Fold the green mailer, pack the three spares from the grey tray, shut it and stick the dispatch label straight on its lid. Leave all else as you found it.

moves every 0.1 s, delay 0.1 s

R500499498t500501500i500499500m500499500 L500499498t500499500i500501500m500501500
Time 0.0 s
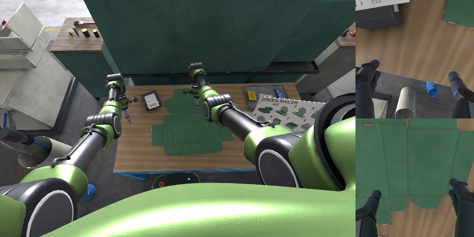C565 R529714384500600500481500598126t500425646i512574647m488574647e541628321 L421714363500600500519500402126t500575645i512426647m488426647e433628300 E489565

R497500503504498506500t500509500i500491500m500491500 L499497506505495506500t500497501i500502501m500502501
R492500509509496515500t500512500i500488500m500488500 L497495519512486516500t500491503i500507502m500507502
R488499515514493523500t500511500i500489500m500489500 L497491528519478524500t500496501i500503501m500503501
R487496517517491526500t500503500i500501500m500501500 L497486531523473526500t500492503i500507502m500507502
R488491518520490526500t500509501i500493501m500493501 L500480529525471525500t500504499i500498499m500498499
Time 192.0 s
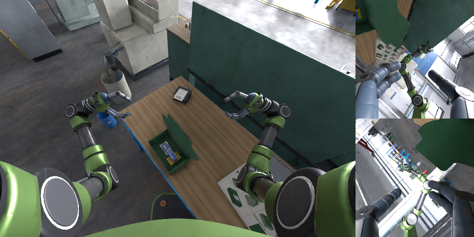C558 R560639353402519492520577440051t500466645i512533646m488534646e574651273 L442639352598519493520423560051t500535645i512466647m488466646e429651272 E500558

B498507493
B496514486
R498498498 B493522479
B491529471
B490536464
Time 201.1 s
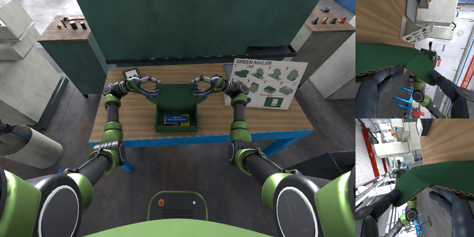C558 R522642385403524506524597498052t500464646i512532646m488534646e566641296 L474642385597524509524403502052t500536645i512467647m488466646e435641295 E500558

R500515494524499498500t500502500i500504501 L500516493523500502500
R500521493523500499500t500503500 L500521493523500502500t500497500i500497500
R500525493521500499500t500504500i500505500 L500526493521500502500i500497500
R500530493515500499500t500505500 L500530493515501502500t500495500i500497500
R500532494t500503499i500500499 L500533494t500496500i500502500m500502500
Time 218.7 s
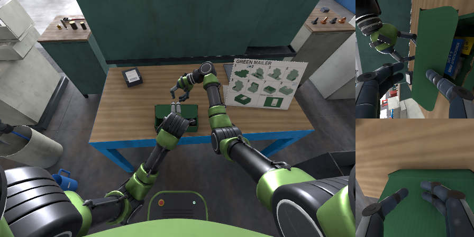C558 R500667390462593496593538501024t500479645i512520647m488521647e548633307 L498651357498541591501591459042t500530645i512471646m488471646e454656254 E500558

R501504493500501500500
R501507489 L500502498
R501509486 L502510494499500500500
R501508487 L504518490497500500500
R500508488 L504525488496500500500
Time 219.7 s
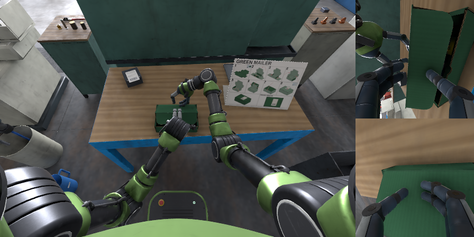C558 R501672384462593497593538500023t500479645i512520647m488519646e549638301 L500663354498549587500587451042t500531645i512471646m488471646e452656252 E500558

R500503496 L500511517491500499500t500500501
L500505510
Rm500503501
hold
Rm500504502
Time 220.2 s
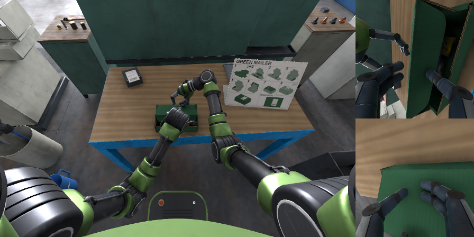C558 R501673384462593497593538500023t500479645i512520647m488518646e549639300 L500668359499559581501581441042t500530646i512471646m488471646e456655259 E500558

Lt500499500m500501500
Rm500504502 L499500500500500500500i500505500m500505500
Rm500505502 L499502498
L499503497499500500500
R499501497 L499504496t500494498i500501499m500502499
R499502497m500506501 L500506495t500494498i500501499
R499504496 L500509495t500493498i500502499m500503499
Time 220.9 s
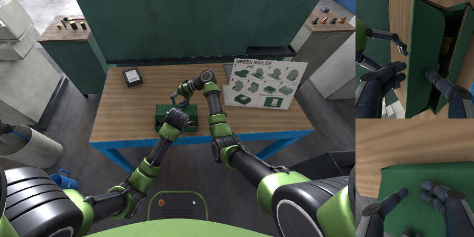C558 R501672384462593497593538500023t500479645i512520647m488519647e549639300 L500669359499560580501580440035t500528645i512476646m488476646e456655259 E500558

R500506495m500506501 L500510495
R500506494 L499511495t500496500
R500506494 L499512495
R500506494m500506502 L500511494i500502500
R500506495 L500509495m500503500
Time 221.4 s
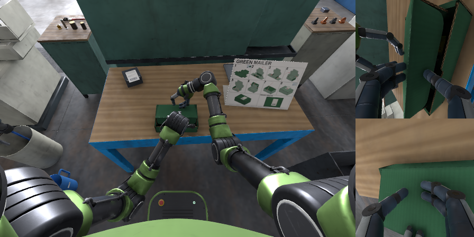C558 R501674383462593497593538500023t500479645i512520647m488519646e549639299 L500673357499560580501580440032t500525645i512476645m488476646e454656256 E500558

Rm500507502 Li500502500
hold
Lt500495499i500503500
Lm500503499
hold
Lt500497500i500502500
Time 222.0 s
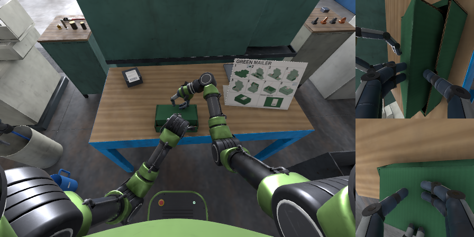C558 R501675382462593497593538500023t500479645i512520647m488519646e549640298 L500676356499560580501580440030t500525645i512477646m488477646e453656255 E500558

Rm500508503 L500500499499500500500t500499500i500501500m500501500
L500501497t500501500i500499500m500499500
L501502496498500500500t500502500i500497500m500497501
L501503496t500503500i500496500m500496500
L501503496498500500500t500503500i500496500m500496500
L501504496t500504500i500496500m500495500
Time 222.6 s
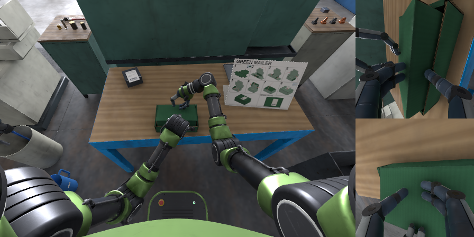C558 R501675382462593496593538500024t500479645i512520647m488520647e549640298 L500677355499562579501579438037t500528645i512474646m488474646e454656255 E500558

R500502498 L501507494498500500500t500509500i500492500m500492500
R500504497 L501511493t500509500m500493500
R500505496 L501515491498500500500t500510500
R500507496m500507501 L501517492t500504500i500497500m500497500
R500507496 L500517493t500500501
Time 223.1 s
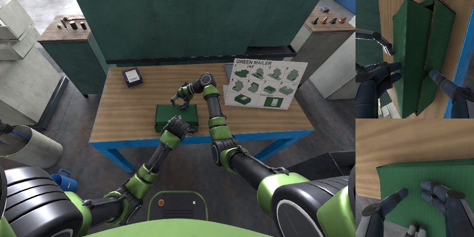C558 R500676381462593496593538500024t500479645i512520647m488521647e549640298 L501681352499564577501577436055t500538645i512466646m488466646e453656253 E500558

R500508495 L500517494t500498500
R501507493m500506501 L500516495t500498500
R501506490m500505501 L500514496
R501504488m500504501 L500511498
R500503486 L500509498
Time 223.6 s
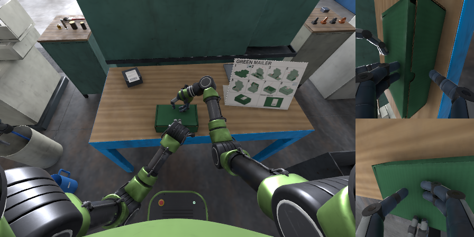C558 R501679379462593496593538500025t500479645i512520647m488523647e550641296 L501687350498564577501577436055t500536645i512464646m488464646e451656251 E500558

R500503485m500502501 L500509498
R500502486 L500508498i500501501m500501501
R500501490m500501501 Li500502501m500502501
R501499496m500499500 L500501499
R504494502 L500494500501500500500i500503500m500503500
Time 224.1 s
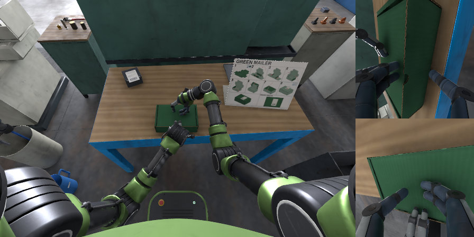C558 R501680374462593496593538500026t500479645i512520647m488524648e550644291 L501690350499564577501577436056t500536645i512463647m488463647e450657250 E500558

R508489508m500497499 L500486500503500500500
R513482512m500497499 L500477500505500500500i500503499m500503499
R514480513 L500474500506500500500i500500499m500500499
R511485509 L500480500
hold
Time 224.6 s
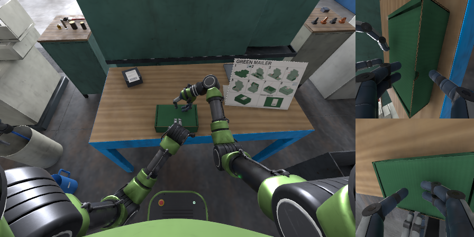C558 R505674378462593496593538500024t500479645i512520647m488521647e551643294 L501684351499560580501580440053t500536645i512466646m488466646e450657250 E500558

R502497501m500499500 Li500499500m500499500
L499498499
hold
Li500501500m500501500
R499495499 L493490496501499500500t500491500i500509500m500509500
R500488499i500499500m500499500 L482474491502498499500t500488500i500512500m500512500
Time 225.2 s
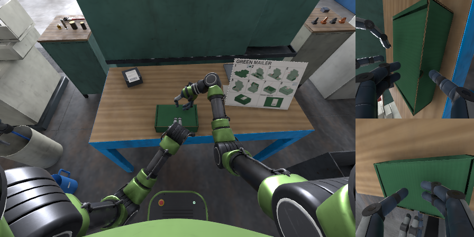C558 R506673379462593496593538500024t500479645i512520647m488520647e551642296 L501682351499559581501581441054t500536645i512465646m488465646e450657250 E500558

R501482499501500500500t500504500i500495500m500495500 L466465492505495498500t500499500i500501500m500501500
R502479498502500500500 L452465500508492497500t500491498i500507499m500507499
R506481498505500501500t500504500i500495500m500495500 L443471510510489497500t500496500i500503500m500503500
R511484497508499503500t500504500i500495500m500495500 L440475519511487497500t500489497i500509498m500509498
R516486497510499504500t500500501i500499500m500499500 L442479529511486498500t500480493i500516496m500516496
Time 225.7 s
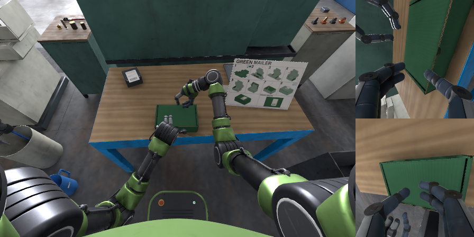C558 R506667379462593498593538501016t500483645i512515647m488516647e552642296 L487670350494553585508585448033t500525645i512475646m488475646e446657244 E500558

R519487496511499504500t500508497i500493497m500493497 L448483539510486499500t500497500i500503500m500503500
R519487496511499504500t500503500i500499500m500499500 L455488548509487500500t500506503i500496502m500496502
R519488496511499504500t500507497i500494498m500494498 L461492555507489501500
R518487497511499503500t500511495i500491497m500491497 L464494560506490502500t500507502
R518487496511499503500t500501500i500499500m500499500 L466495562505491502500
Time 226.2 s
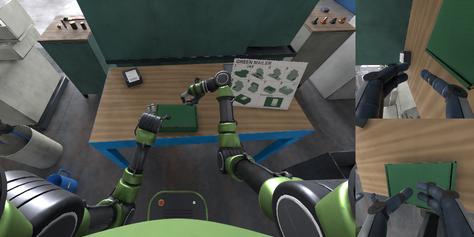C558 R513661378457589512590542508005t500488644i512511646m488511646e555645291 L465664367479542588518591461025t500521645i512479646m488479646e447657248 E500558

R518487496511499503500t500495503i500504502m500504502 L467496563505492502500
R518487496511500503500 L467496563504493503500
R519487496511500503500 L467495563503494503500
R518487496510500502500 L468495563502494503500
R518488496510500502500i500501500 L468495563501495503500
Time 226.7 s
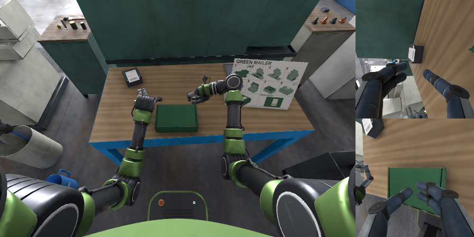C558 R520657377453585524588544515006t500488645i512511646m488511646e559648285 L452662390468536588518593469029t500524645i512477647m488477647e451654268 E500558

R518487496510499502500 L468495563500496503500
R518488496510499502500 L467495563499496503500
R518487496510500502500 L467494563498497503500
R515490496508500502500 L474495550498498503500
L485496530
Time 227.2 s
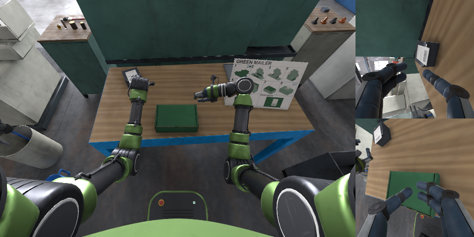C558 R529651376450579537587544522008t500487646i512512647m488511647e561649281 L436661419460534585516594470030t500524645i512477647m488477647e450644292 E500558

hold
hold
hold
hold
hold
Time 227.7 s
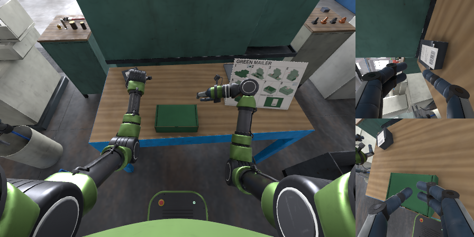C558 R531650376449576540586544524008t500487646i512512647m488511647e562650280 L432660427459534585515594469030t500524645i512477647m488477647e449639299 E500558

hold
hold
L501499499
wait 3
R500500499
R500505499e500505502 L500505499e500504502
R500514499e500514502 L500513499e500513502
R500523499e500522501 L500523499e500521502
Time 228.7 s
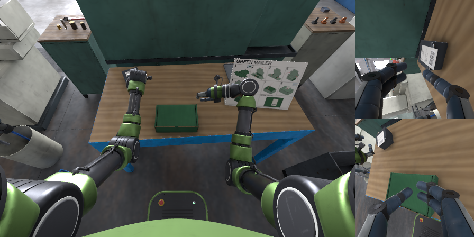C558 R531650376449576540586544524008t500487646i512512647m488511647e562650280 L433660427459534585515594469030t500524645i512477647m488477647e449639299 E500558

R500527499e500526501 L500527499e500525502
R500527499e500526501 L500527499e500526502
R500521499e500523502 L499521499e500523502
hold
hold
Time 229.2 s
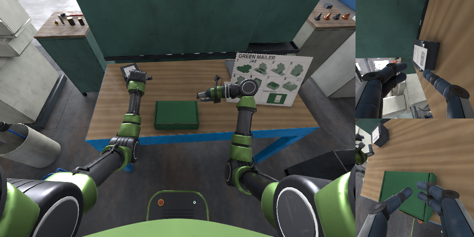C558 R531650376449576540586544524008t500487646i512512647m488511647e562650279 L433661427459534585515594469030t500524645i512477647m488477647e449639299 E500558

hold
R499500499
hold
hold
R500500499 L499502501501500501500i500501500m500501500
L493517512507499503500t500498500i500502500m500502500
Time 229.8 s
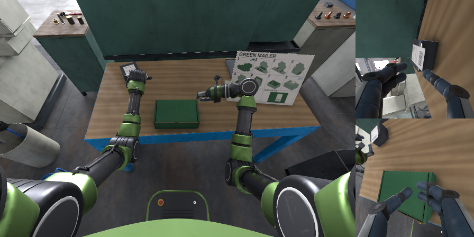C558 R531650376449576540586544524008t500487646i512512647m488511647e562650280 L433660427459534585515594469030t500524645i512477647m488477647e449639300 E500558

L486532525512499506500t500495499i500504499m500504499
L483537531513499506500t500499500i500501500m500501500
L484531531511500505500t500497499i500503499m500503499
L485521527t500498500i500502500m500502500
L487513524i500501500m500501500
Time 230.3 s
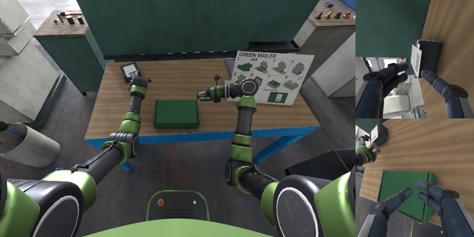C558 R531650376449576540586544524008t500487646i512512647m488511647e562650280 L428670436456520588509598482024t500521645i512480646m488480646e448635304 E500558

L491506516t500496499i500503499m500503499
Lt500501500i500500501m500500501
Lt500498500i500502500m500502500
Lt500501501i500499501m500499501
Lt500497499i500502499m500502499
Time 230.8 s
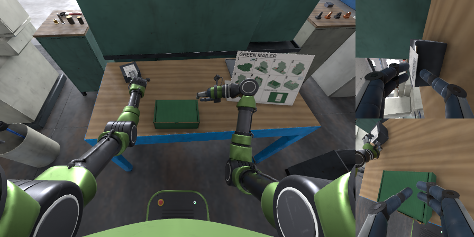C558 R531650376449576540586544524008t500487646i512512647m488511647e562650279 L424674443456517588508598485020t500519645i512482646m488482646e447628311 E500558

Lt500497500i500504500m500504500
hold
Lt500498501
Lt500497501i500504500m500504500
Li500504500m500504500
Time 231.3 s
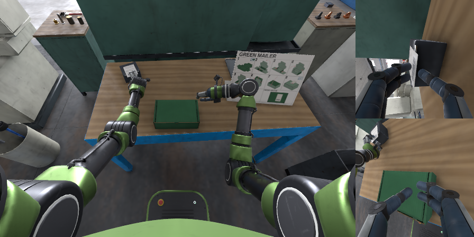C558 R531650376449576540586544524008t500487646i512512647m488511647e562650279 L424674443456518588508598484012t500515645i512486646m488486646e447628311 E500558

Lt500496500i500504500m500504500
Lt500495500i500504500m500504500
Lt500495500i500504500m500504500
Lt500495500i500504500m500504500
Lt500496500i500505500m500504500
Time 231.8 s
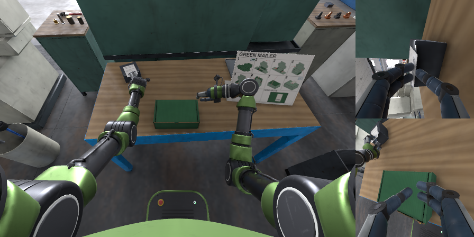C558 R531650376449576540586544524008t500487646i512512647m488511647e562650280 L424674443456518588508598484002t500510645i512491646m488491646e447628312 E500558

Lt500499500i500501500m500501500
Lt500496498i500502499m500502499
Lt500493496i500504497m500505497
Lt500492496i500506497m500506497
Lt500492496i500507497m500507497
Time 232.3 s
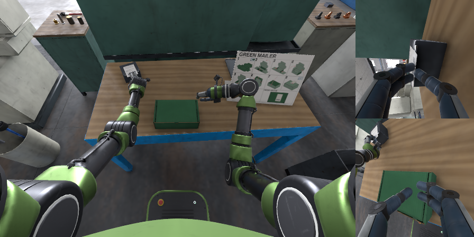C558 R531650376449576540586544524008t500487646i512512647m488511647e562650280 L424674443456518588508598484000t500507645i512492646m488493646e447628312 E500558

Lt500493497
hold
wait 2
L499499497
hold
hold
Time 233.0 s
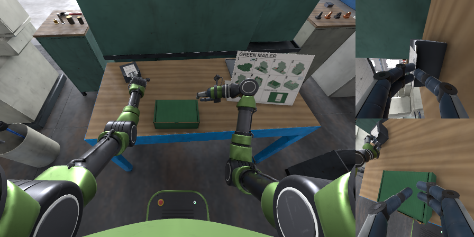C558 R531650376449576540586544524008t500487646i512512647m488511647e562650279 L424674443456517588508598484000t500507645i512493646m488493646e447628311 E500558

hold
L500493496
L500486495
L501476493
L503468491
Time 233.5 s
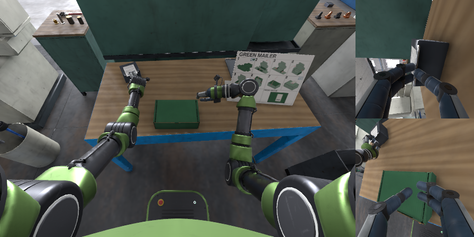C558 R531650376449576540586544524008t500487646i512512647m488511647e562650279 L424672442456518588508598484000t500506645i512493646m488493646e447629310 E500558

L505460489
L507457485
L509452481
L512453476501500500500
L517464465503501500500
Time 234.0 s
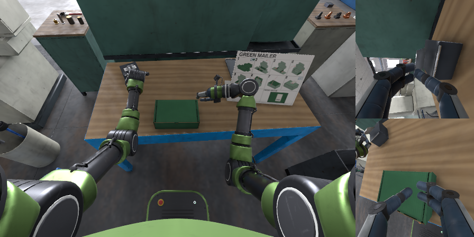C558 R531650376449576540586544524008t500487646i512512647m488511647e562650279 L427655437457518588508598484000t500506645i512493646m488493646e447635305 E500558

L523479453504501500500
L527492444505502500500
L530497440505503500500
L531500438505503499500
L531501438504504499500
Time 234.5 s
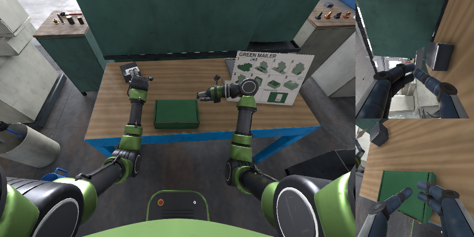C558 R531650376449576540586544524008t500487646i512512647m488511647e562650280 L437648417460514590508599489000t500506645i512493646m488493646e450646288 E500558

L531501438503504499500
L531501438502505500500
L531501438502505500500
L531502438501506500500
L533502440500507499500
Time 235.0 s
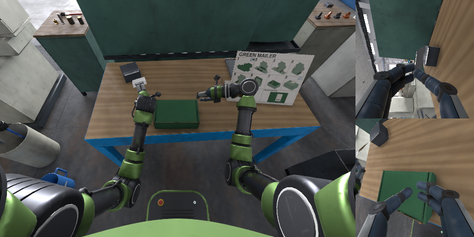C558 R531650376449576540586544524008t500487646i512512647m488511647e562650280 L451648392466511593508599491000t500506645i512493646m488493646e450654265 E500558

L537503443499508499500
L543503450498509500500
L550505458497511501500
L556507469497512501500
L561509478496512501500
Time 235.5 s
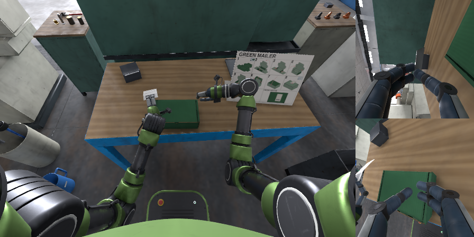C558 R531650376449576540586544524008t500487646i512512647m488511647e562650280 L468650372478514597507599488000t500506645i512493646m488493646e447657247 E500558

L564509484496512501500
L566509486496512502500
L566509487496512502500
L562508488496511502500
L545506491497508501500
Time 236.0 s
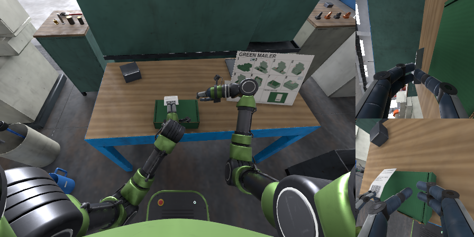C558 R531650376449576540586544524008t500487646i512512647m488511647e562650280 L493653366492518598503598482000t500506645i512493646m488493646e449657249 E500558

hold
hold
L501499499500501500500
hold
hold
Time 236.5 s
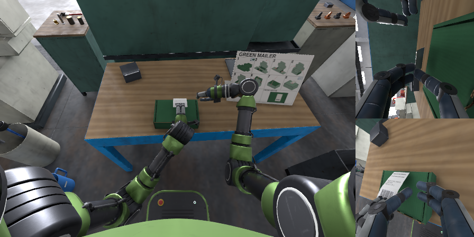C558 R531650376449576540586544524008t500487646i512512647m488511647e562650280 L504655364498521598501598479000t500506645i512493646m488493646e452656251 E500558

hold
hold
L499500500
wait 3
L500510496499500500500
L500520494497500500500
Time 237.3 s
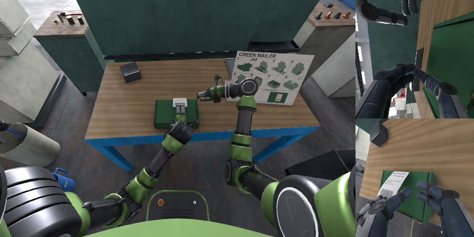C558 R531650376449576540586544524008t500487646i512512647m488511647e562650280 L504655364499521598500598479000t500506645i512493646m488493646e452656252 E500558

L500524492491500500500
R498499499 L499520492485500500500
R494500501499500500500 L499512494486500500500
R489501503497500500500 L500506496490500500500
R486502504496500500500 L500503497493500500500
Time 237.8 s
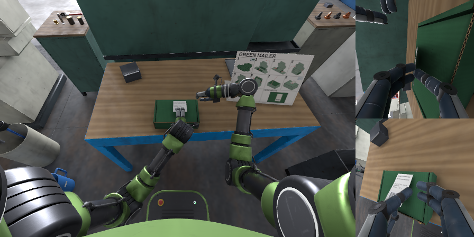C558 R530650377449577540586545524008t500487646i512512647m488511647e562650280 L504663362499534594500594466000t500506645i512493646m488493646e452656252 E500558

R484502504496500499500 L499501498495500500500
R483502504496500499500 L499501498496500500500
R482502504496500500500 L499501498497500500500
R483502504495500500500 L500501498497500500500
R483502504495500500500 L500501499497500500500
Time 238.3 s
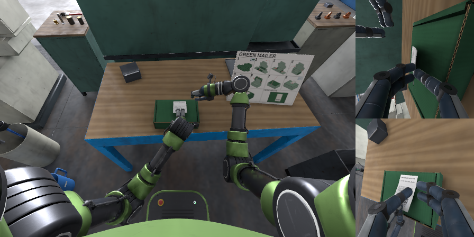C558 R523651379450579535586546521008t500487646i512512647m488511647e560649283 L504665361499541591500591459000t500506645i512493646m488493646e454656254 E500558

R483502504495500500500 L500501499497500500500
R483503504496500500500 L499501498497500500500
R483503504496500500500 L499500498497500500500
R483502504496500500500 L499500498497500500500
R483502505495500500500 L500500498497500499500
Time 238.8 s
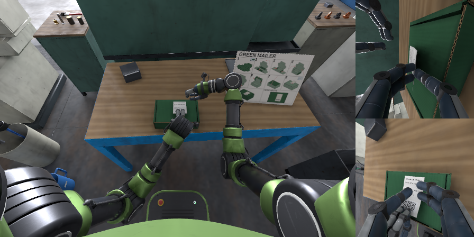C558 R516653381450581529586547518008t500487646i512512647m488511647e558647287 L504665361499545589500589455000t500506645i512493646m488493646e455656255 E500558

R483502505495500500500 L500501499496500499500
R484503505495500500500 L500501499496500500500
R484502504496500500500 L500501499496500500500
R487501503497500500500 L499500498492500500500
R491501501 L499501497488500500500
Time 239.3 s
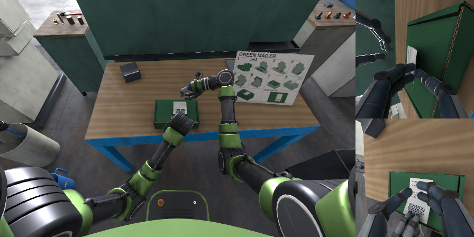C558 R510654383450583523586548515008t500487646i512512647m488511647e555645291 L504666360499550587501587451000t500506645i512493646m488493646e456655257 E500558

R495500500 L499500497489500500500
hold
hold
hold
hold
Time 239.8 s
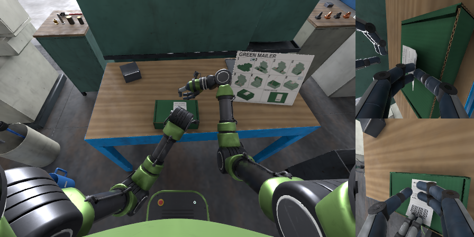C558 R508654383450584522586548514008t500487646i512512647m488511647e555644291 L504666360499559581501581441000t500506645i512493646m488493646e458655261 E500558

hold
R488514499 Lt500487493i500512494m500512494
R478527499 Lt500477487i500520490m500519490
R478535499 Lt500473483i500523487m500523487
R486534498
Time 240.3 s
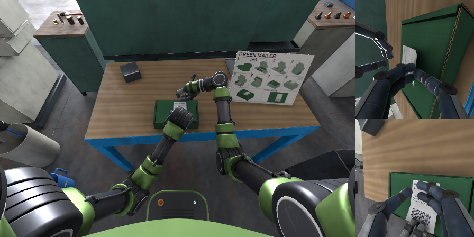C558 R504660383450584522586548514008t500487646i512512647m488511647e553645291 L504666360499559581501581441000t500506644i512494646m488494646e458655261 E500558

R495527498
R499520498
R500511493500500500500
R500507486 Lt500475484
R499505481m500504502 L500499499
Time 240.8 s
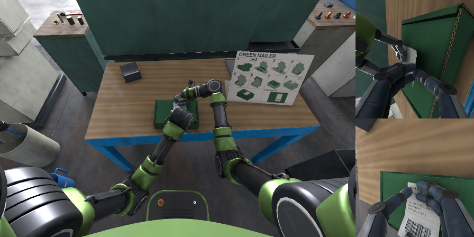C558 R502669382450583522586548515006t500487646i512512647m488508645e553646288 L504666360499559581501581441000t500505644i512494646m488494646e458655261 E500558

R499504479m500507503 Lt500480488i500517491m500517491
R499505484m500509503 Lt500493497i500506498m500506498
R499507490m500510504 Lt500501500i500499500m500499500
R499509495m500512504 Lt500502500i500498500m500498500
R499510496m500514505 Lt500503500i500497500m500497500
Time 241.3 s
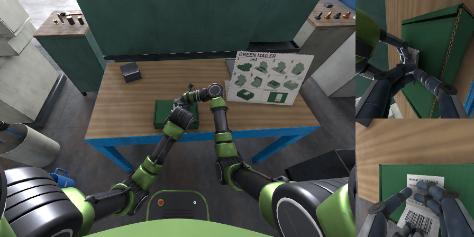C558 R502669377450583523586548515004t500487646i512511646m488504643e553649283 L504667360499559581501581441000t500507645i512493646m488493646e458655261 E500558

R499512497m500516506 Lt500504500i500496500m500496500
R499514496i500502501m500518507 Lt500507500i500494500m500494500
R499515496i500503502m500521508 Lt500508500
R498517496i500504502m500524509 Lt500507500i500496501m500496501
Ri500506503m500526510 Lt500505500
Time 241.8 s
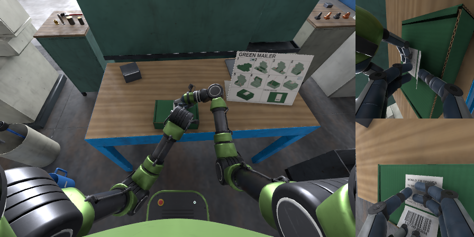C558 R502670378450583523586548515001t500487646i512508645m488502642e553649283 L504666360499559581501581441012t500516645i512487646m488487646e458655262 E500558

Ri500507503m500529510
R497516496i500508503m500532510
Ri500510504m500535511
Rm500537511 Lt500499501
Ri500511504m500540511 Lt500498501
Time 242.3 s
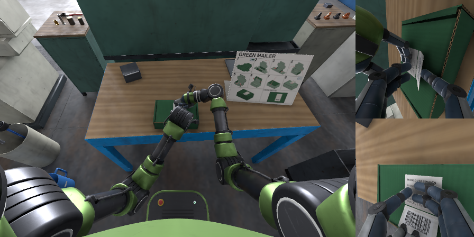C558 R502670378450583523586548515000t500487646i512508645m488501642e553649284 L504666360499559581501581441017t500519645i512485647m488485647e458655262 E500558

Ri500512505m500542511
Ri500513504m500544510 Lt500498500
Ri500513504m500545510 L499502502t500498500
Ri500513504m500546509
Ri500513504m500547509 Lt500499500
